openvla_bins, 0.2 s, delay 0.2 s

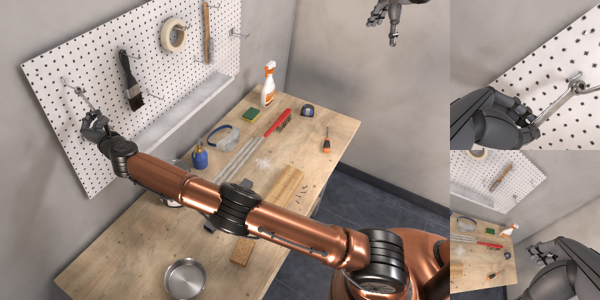R 365 -276 765, 1 70 72, -19 -71 68, 81, tips 13 -10 103, 18 89 104, 3 90 105, -11 90 102. L -365 -103 925, -10 -79 61, 94 -28 -21, 2, tips 12 -33 104, 19 -48 105, 4 -47 105, -8 -37 47. Camera 1190, -1 -69 -72

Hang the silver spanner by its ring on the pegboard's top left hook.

128 128 128 128 128 128 255 128 128 128 128 128 128 128 128 128 128 128 128 128 128 128 128 128 128 108 128 135 128 129 122 128 128 121 128 128 129 131
